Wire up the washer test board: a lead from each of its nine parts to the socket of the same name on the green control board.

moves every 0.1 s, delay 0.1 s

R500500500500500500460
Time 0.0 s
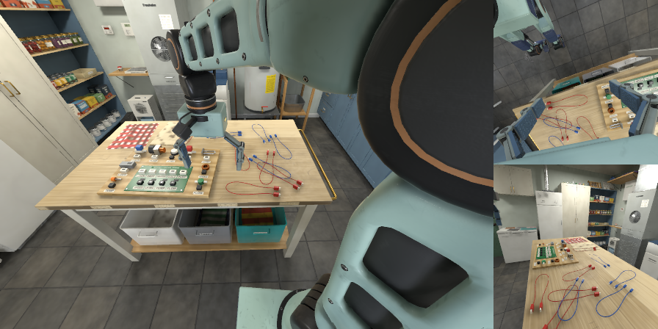C543 R473582336500600501400500506138e524503265

R504504504500504498460
R511511509500509496460
R517518516499515494460
R523523521500520491460
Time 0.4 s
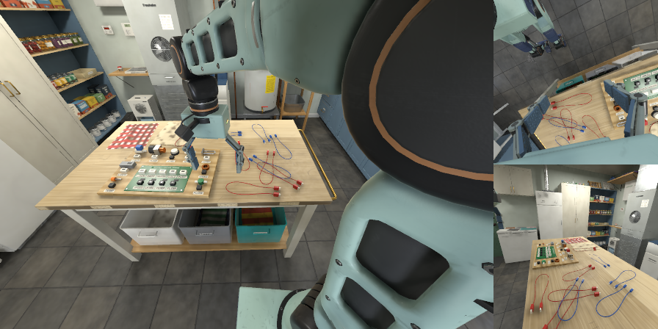C543 R477586339504600500401504515115e523503267

R526526523501522490460
R527528524502523489460
R527527524503524489460
R527527524503523489462
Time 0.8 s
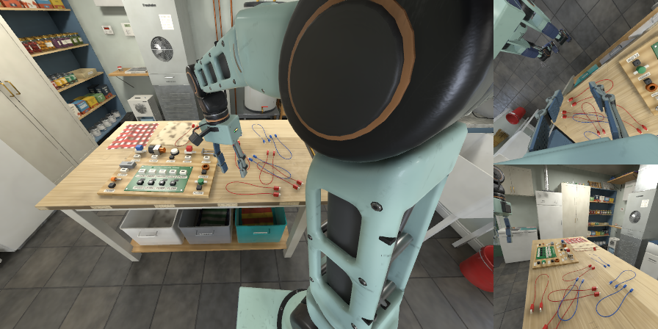C543 R488597349519598497414518548057e517506276

R527527524504523488500
R527528524506522488500
R527528524507522488500
R527527524508522488500
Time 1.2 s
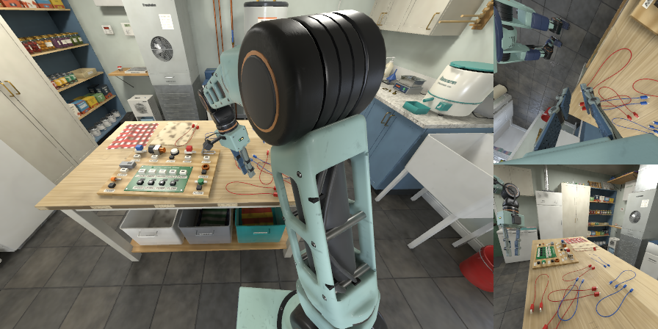C543 R500609359534594494440527575027e510512287

R527528523509521488500
R527528524509521488500
R526528524510520488500
R527528524511519488500
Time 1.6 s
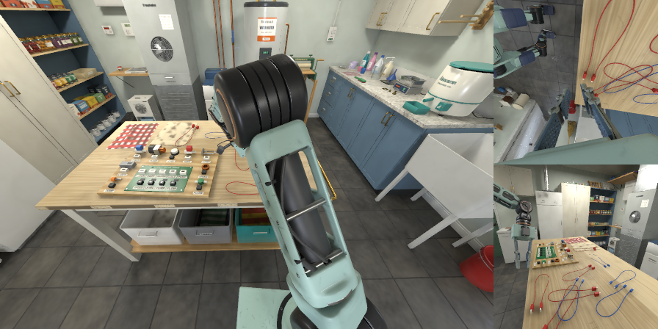C543 R512621370548587491474524593027e501521299

R527528523512519488500
R528528523513519487500
R525531521512516488500
R521536517510513491500
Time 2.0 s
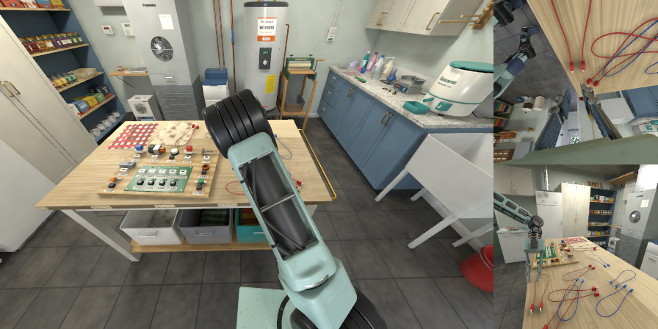C543 R524634380562578489505509599027e493535311

R515535511507508494500
R508529504503503497500
R503518500
hold
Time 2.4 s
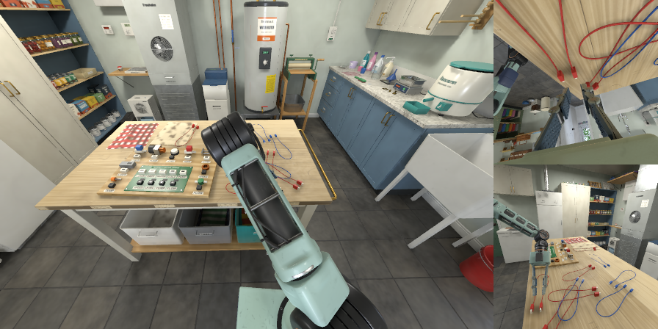C543 R529648384566574488517501599027e489549319

R500501500
hold
hold
R502507501
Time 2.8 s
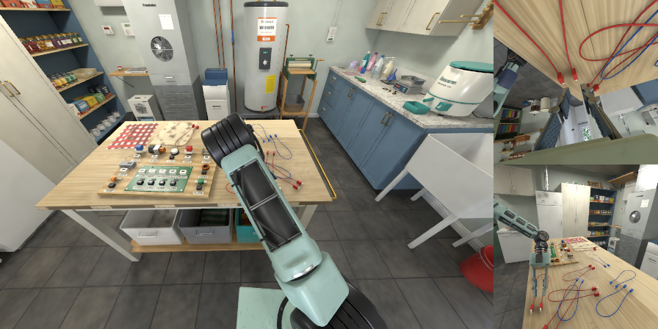C543 R529649384566574489516500599027e489549319

R504519502501499501500
R504526502501498501500
R504525501
R503520500
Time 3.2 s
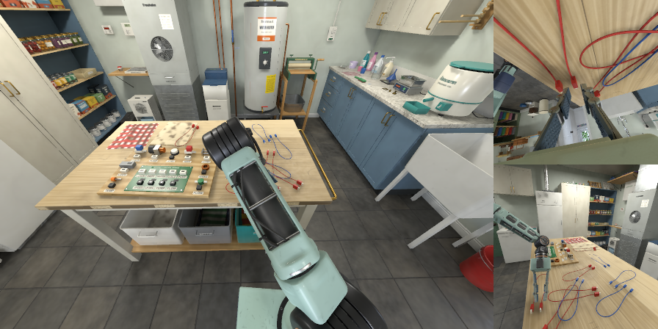C543 R531657385566575491515500599027e489552321

R502514500
R501508500
hold
hold
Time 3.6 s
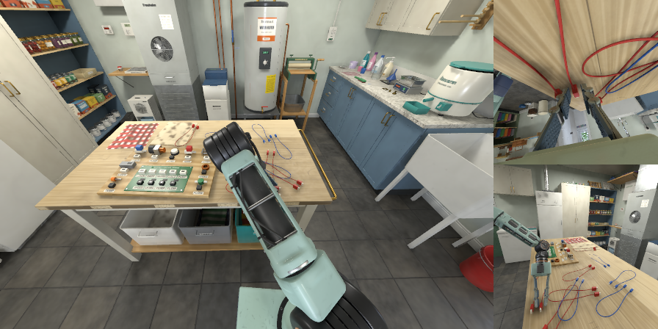C543 R532662385566575491514500599027e488556323

R500500499500500500474
hold
hold
hold
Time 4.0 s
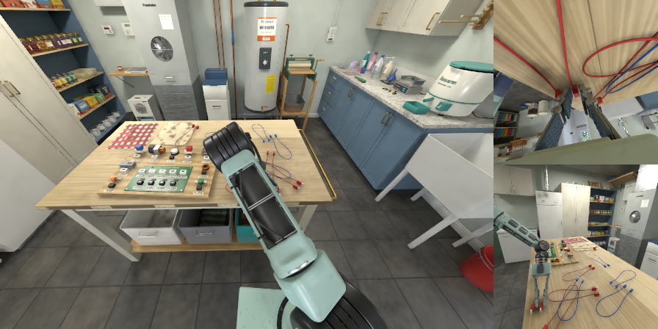C543 R532662385566575491514500599014e488556323

hold
hold
hold
hold
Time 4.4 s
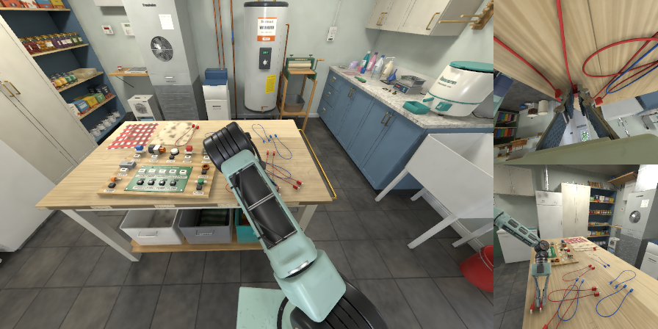C543 R532662385566575491514500599011e488556323

R500487501
R500473501
R500461500
R500456500
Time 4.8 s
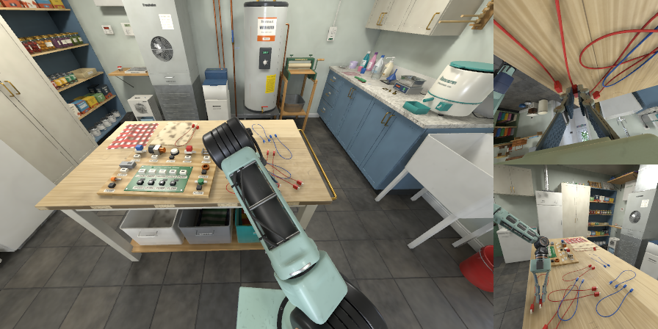C543 R532654385566575491514499599011e489553321

R500452501
R500454500
R500462500
R500473500
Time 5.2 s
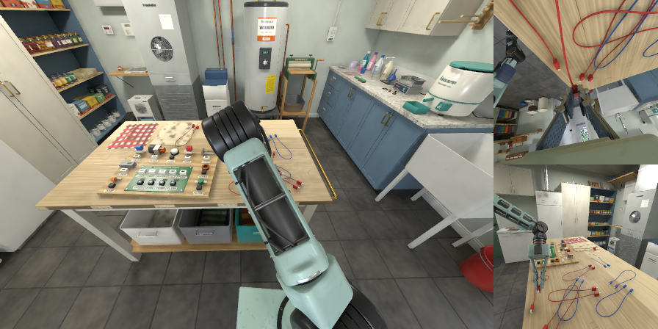C543 R531634385565575491514499599011e491542315

R500485501
R500495500
hold
hold
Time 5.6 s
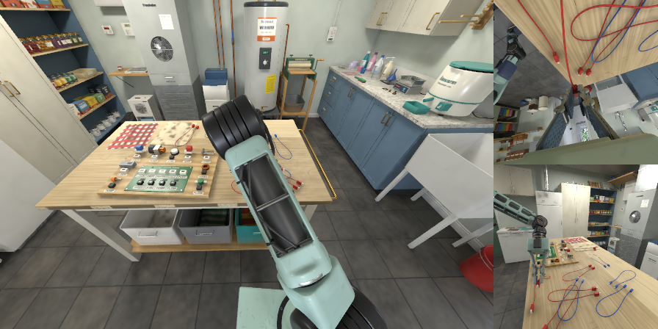C543 R532629385566575491514500599011e493538313

B501501500
B503504500
B505508500
B508513500
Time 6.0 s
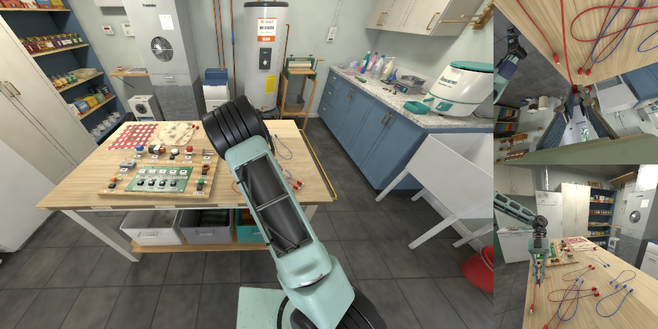C543 R532629385566575491514500599011e493539313

B511517500
B514520500
B516524501
B518528501
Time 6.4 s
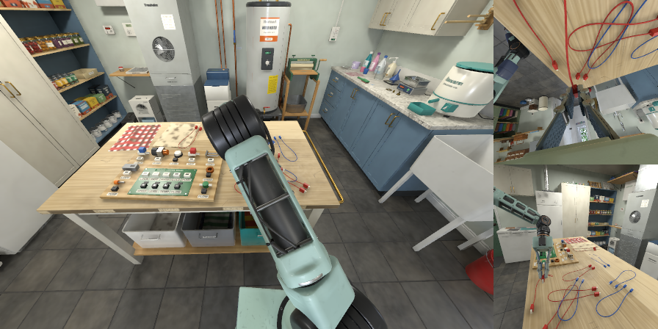C543 R532629385566575491514500599011e494538313

B520530500
B522532500
B524535500
B525537501
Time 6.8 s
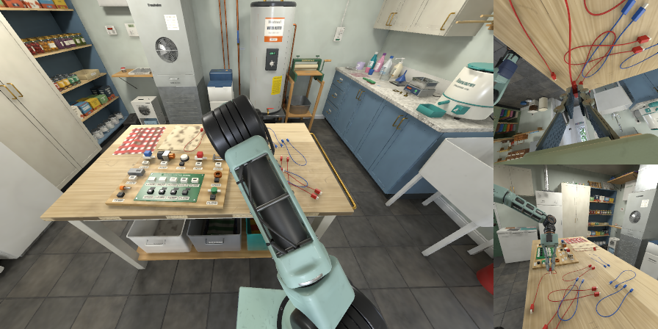C543 R531629385566575491514500599011e494539312

B525538501
B525538501
B525538500
B525537500
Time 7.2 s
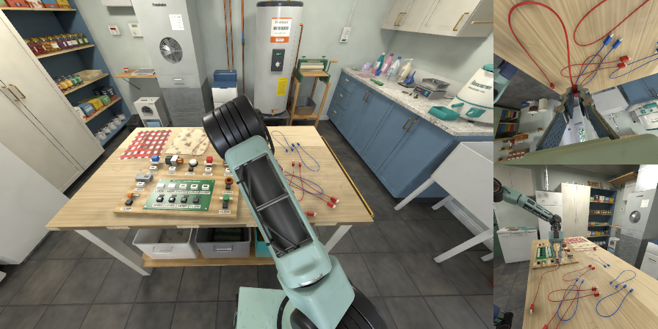C543 R532629385566575491514500599011e494539312

B525536500
B524535501
B522533501
B521531500
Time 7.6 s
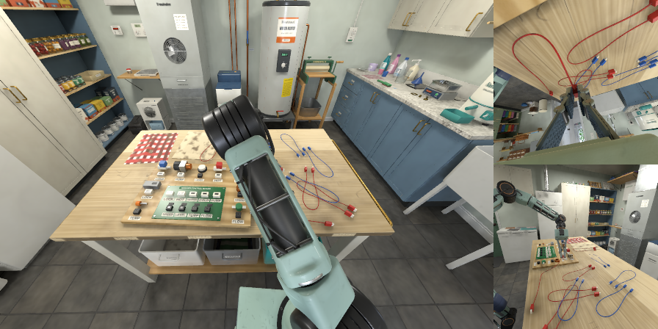C543 R532629385566575491514500599011e494538312

B519528500
B517525500
B514522501
B512518500
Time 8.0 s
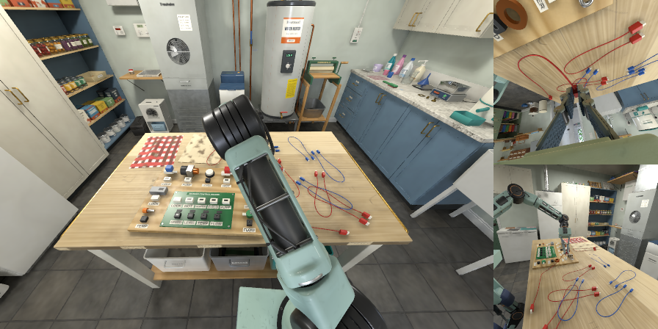C543 R532629385566575491514500599011e494539313

B509514500
B507510500
B504506500
hold
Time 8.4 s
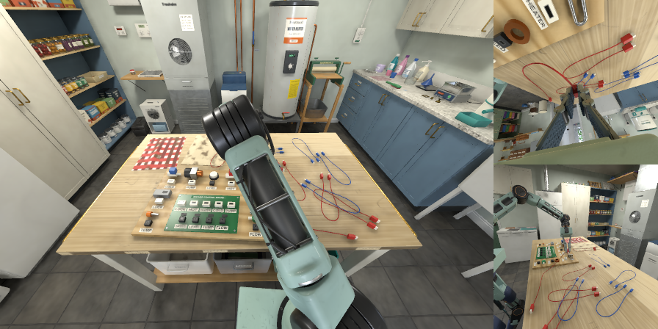C543 R532629385566575491514500599011e493539313

hold
R486499496500500506500
R470498493501500512500
R456497489501499518500
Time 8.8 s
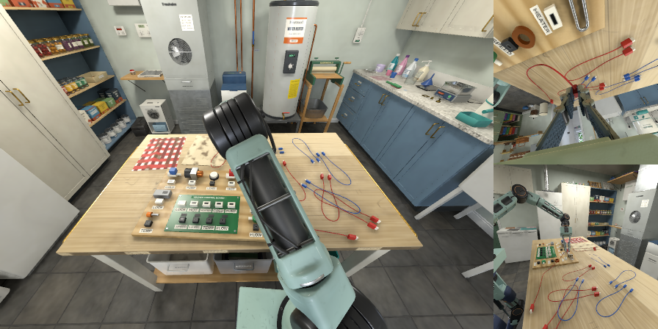C543 R527629384561578491514500599011e493537313

R448498487501499522500
R444498486501500524500
R442498486501500525500
R440498486502499526500
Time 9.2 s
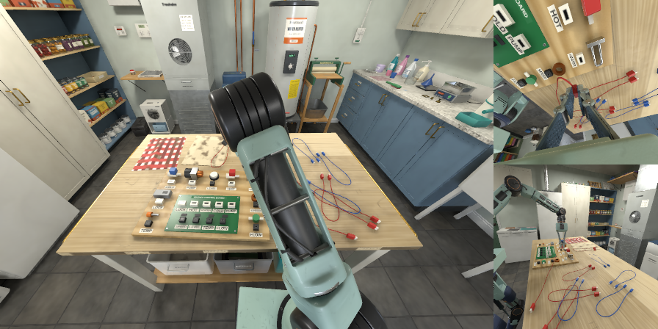C543 R505628378533594493512503599011e498528306

R442499486502499526500
R441500486502499526500
R442500486502499526500
R441500486502499526500
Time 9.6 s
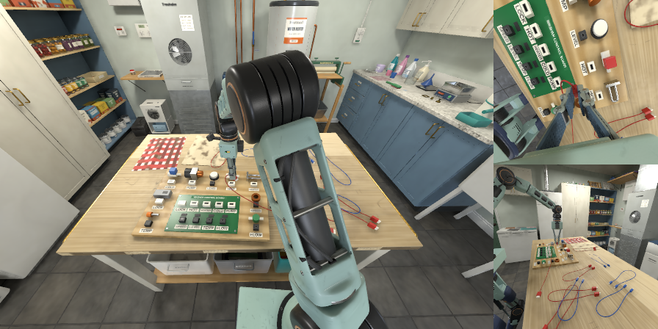C543 R479628372497600497509503600011e504520300

R442501485502500526500
R442502486502500525500
R441502486503499526500
R440502486503499526500
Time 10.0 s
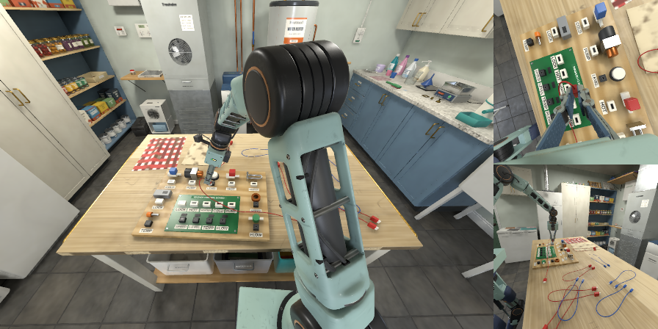C543 R453628366460592500506503600011e510517298

R443503486503499525500
R445508487503499524500
R453515489503500522500
R473523494502501514500
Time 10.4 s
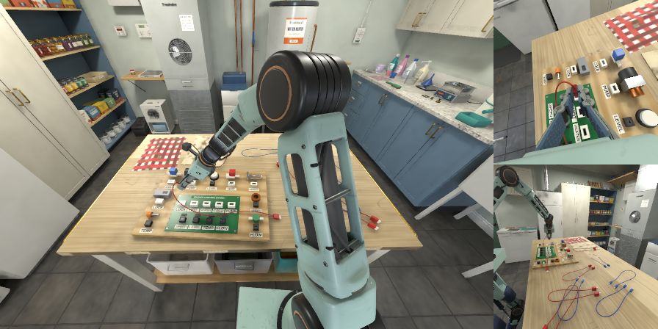C543 R429630360431572502504500600011e515520305

R493527499
R500522500
R500513500
R501506500
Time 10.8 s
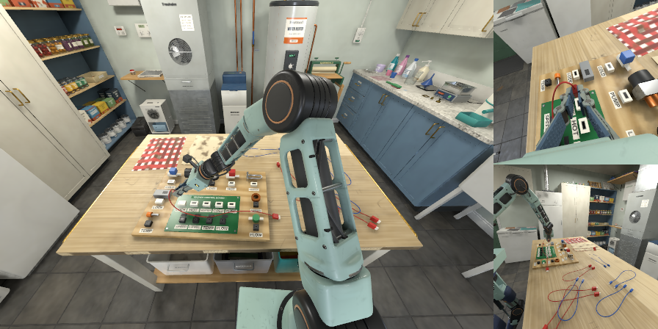C543 R424640359425566504505500600011e519528315

hold
hold
R500500500
hold
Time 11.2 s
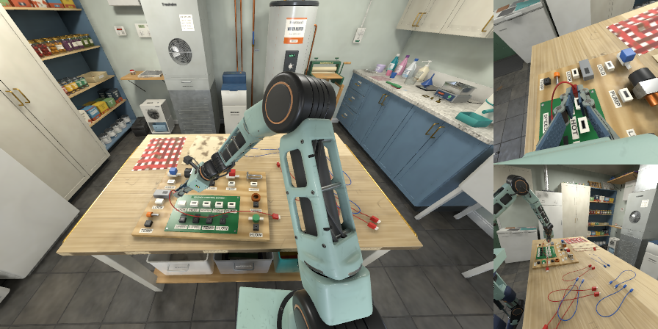C543 R425641359425566504505499600011e519529316

R502503499
R504506498500499500500
R504508497
R504508497
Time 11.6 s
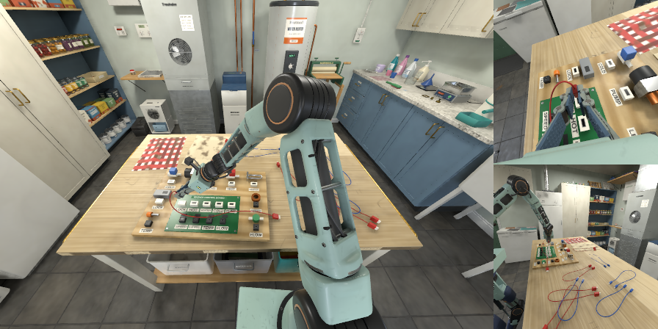C543 R426643358425566503504499600011e519529317

R503508498501500500500
R502508498
R501508499
R501507500
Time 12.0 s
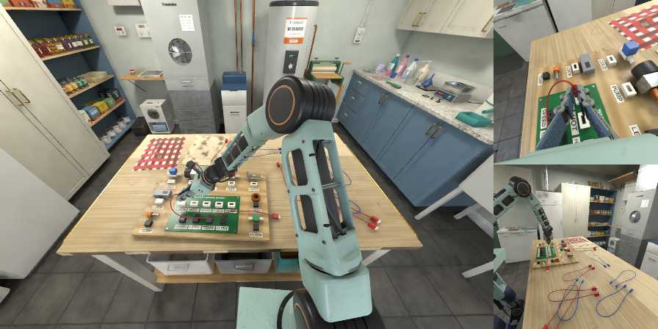C543 R427646357425566504504499600011e521531319

R500506501
R500506500
R500506500
R500505500
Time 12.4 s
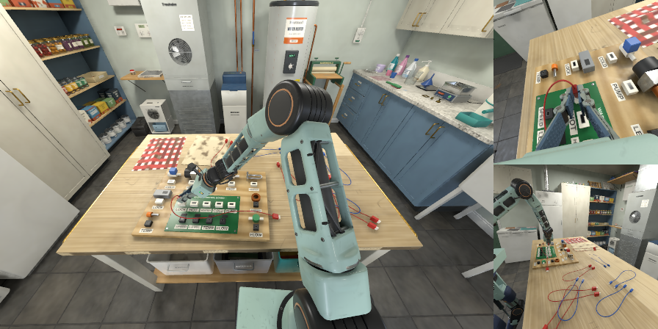C543 R427649357425566504504499600011e521533321

R500505500
R500507500
R500510500
R500513500
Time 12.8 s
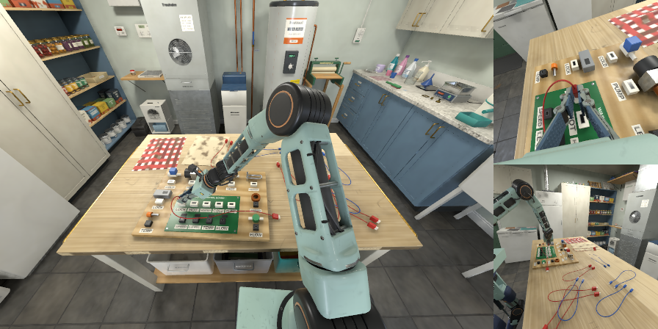C543 R427650358425566504504498600011e521535322

R500515500
R500517500
R500517500
R500513500
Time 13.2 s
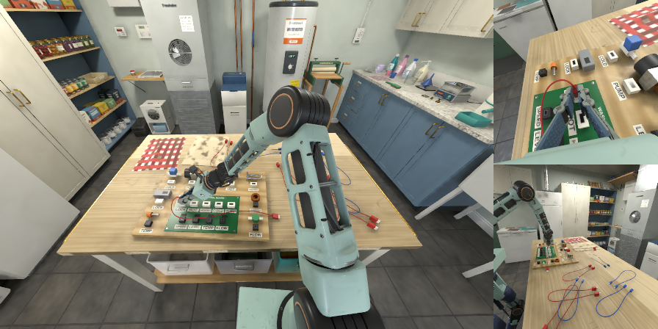C543 R426652358424565504504498600011e522537324

R500508500
R500503500
R500502500
hold
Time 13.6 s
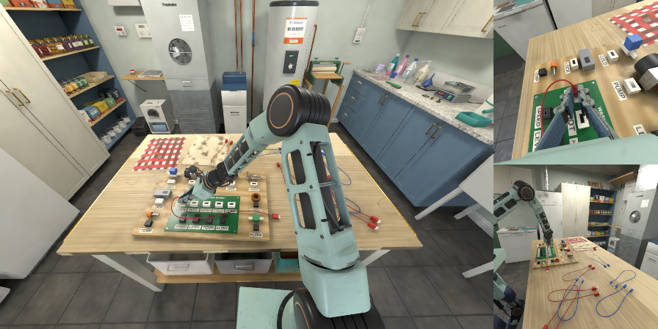C543 R427652358425566504504498600011e522536323

hold
R500502500499500499512
hold
hold
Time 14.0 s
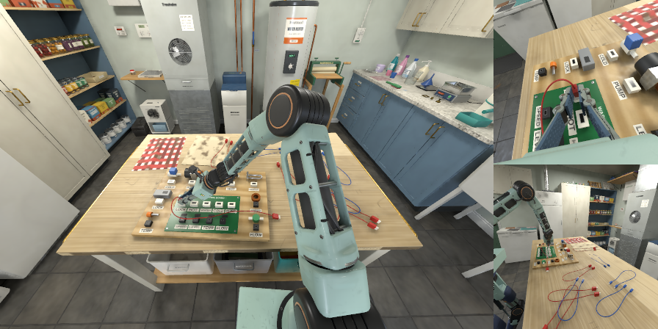C543 R427652357425566504504499600018e522536323

hold
R506494499
R516484499
R522469499500500499500
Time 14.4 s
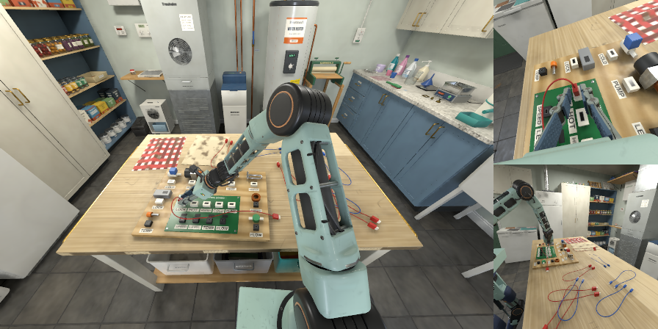C543 R429650357425566503504499600023e522535322

R521454499500500498500
R525453497498500492500
R536463495496500483500
R546478494495501477513
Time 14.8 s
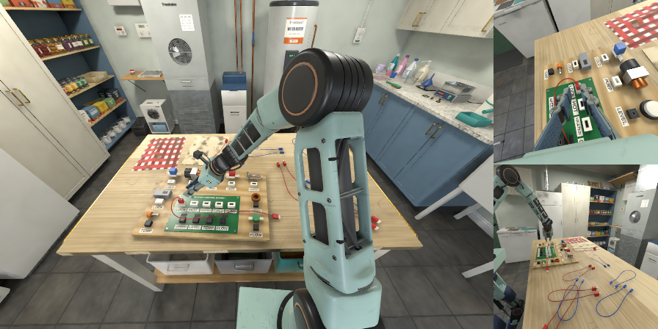C543 R440632356431572503504500600023e523520307

R555489494494502474500
R558497493495503474500
R560499494495502473500
R559499493495502473500
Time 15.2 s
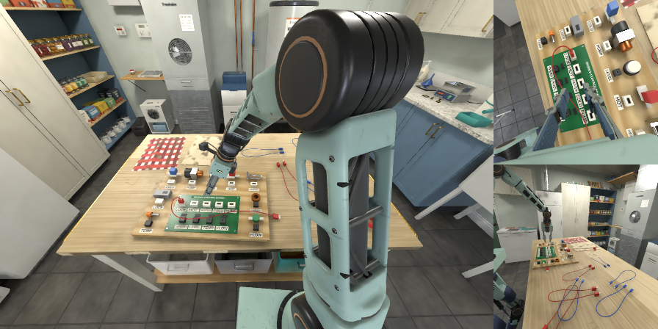C543 R464628353462592499509505599036e519511291

R558500494496503473500
R560500493496503473500
R559500493496502473500
R558501493497502473500
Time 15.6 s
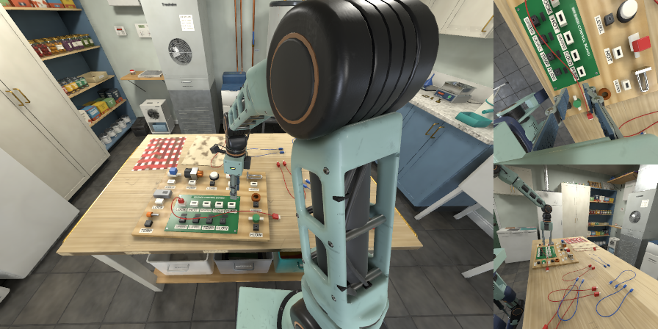C543 R489627350498600493515507599036e516510286

R558501493497502473500
R555506493497502473500
R551515494498502473500
R540527495498502476500
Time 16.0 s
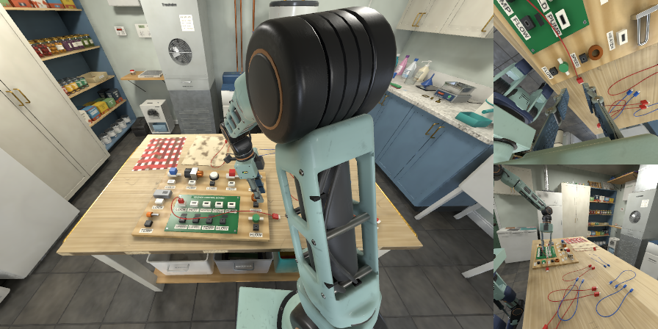C543 R513629347536593489521504598036e511512288

R525539496499501482500
R514542498499500489500
R506534499500500495500
R503520499
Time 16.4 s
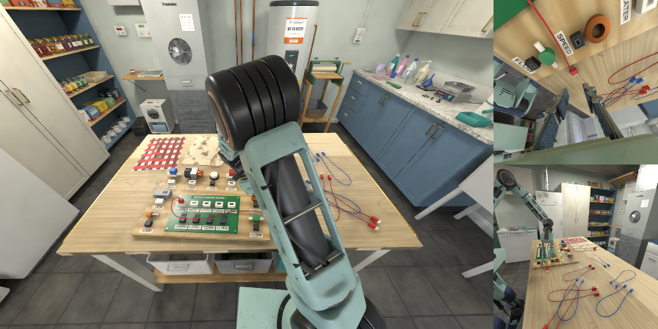C543 R524645346556582486523501597036e499521298

R501508499
hold
hold
hold
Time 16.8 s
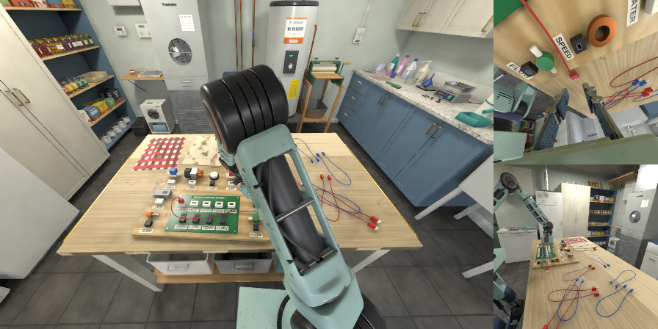C543 R524648346556582487523500597036e497524300

hold
hold
hold
R501500500500498504500
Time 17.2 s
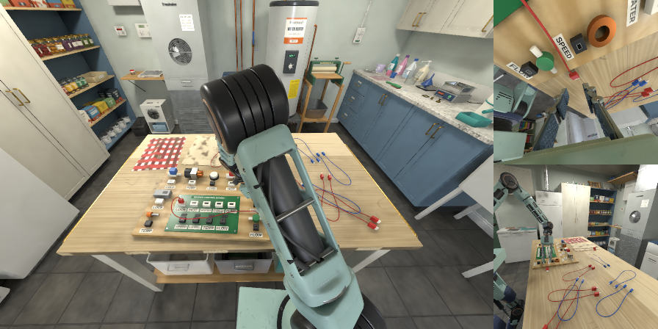C543 R524648346556582487523500597036e497524300

R502501500501495509500
R503501500501493512500
R504501499501492512500
R504501500502492512500
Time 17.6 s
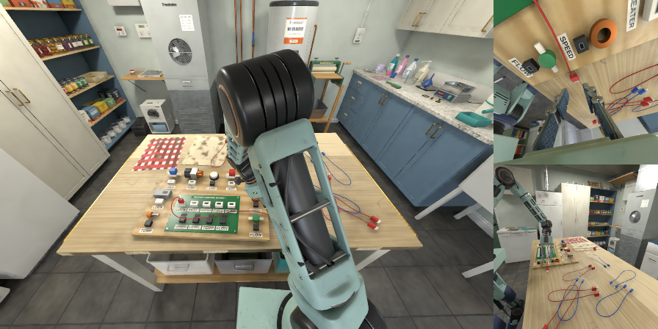C543 R525649346546589492516501599036e502520298

R504503499502492512500
R504510499502493511500
R504517500501495508500
R503520500
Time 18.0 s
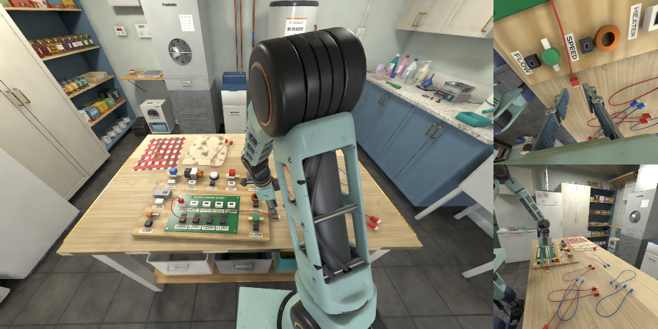C543 R527652345531595499504500600036e511515295

R502520500
R501516500
R501511500
R500506499
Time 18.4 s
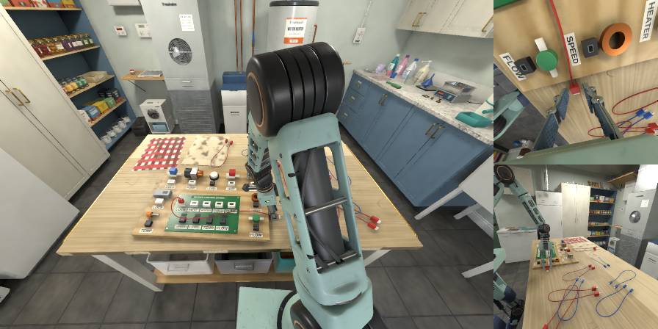C543 R528660345530596499503500600036e510518300

hold
hold
R500499501500500500464
hold
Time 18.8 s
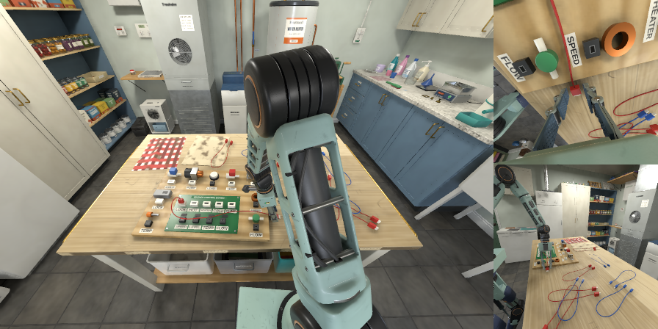C543 R527661345530596499503500600036e510519301

R500500500
hold
hold
hold
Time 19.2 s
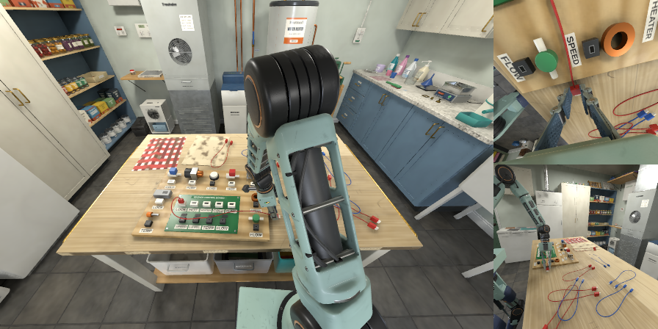C543 R527661345530596499503500600021e510519301

hold
hold
R499485500500499500500
R498470501500497501500
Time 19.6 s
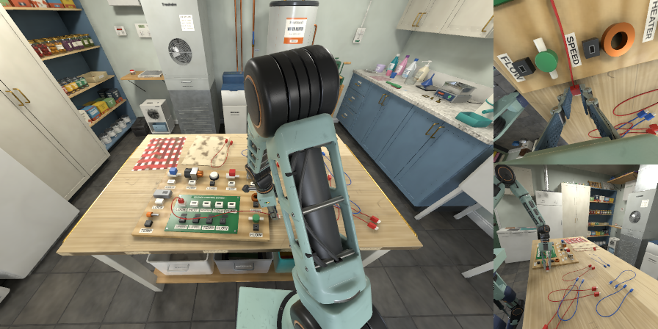C543 R528660345530595499503501600021e510519301

R492465501499490501500
R485468501498482501500
R480474501498478500500
R479480501498476500500
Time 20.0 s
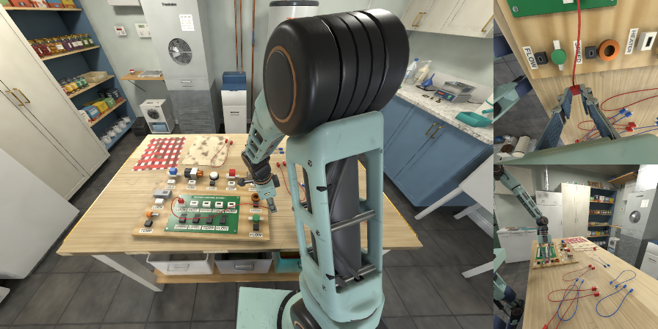C543 R523645346528596503484501599021e515512290

R479483502498475500500
R479484502498476499500
R479483502498475499500
R479483502498475499500
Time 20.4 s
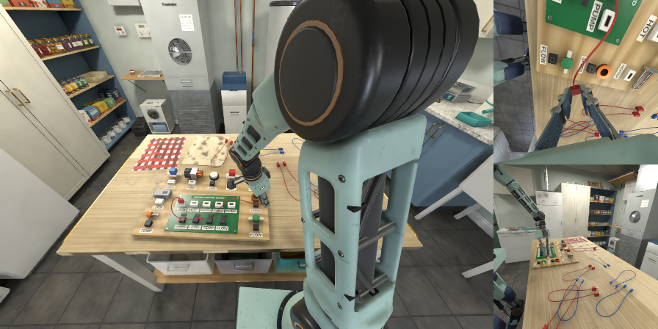C543 R513638346526596511449504586021e517508283

R479483502499476498500
R478483502499476498500
R478483502499476497500
R478484502499475497500
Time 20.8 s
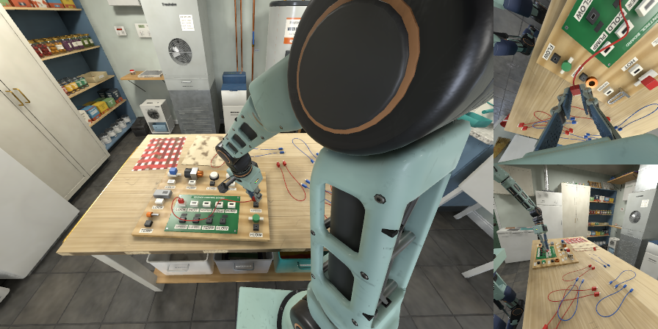C543 R504630347524595519421508561021e519506277

R478485502499475496500
R478486502499476496500
R476486502499476495500
R477486502500476495500
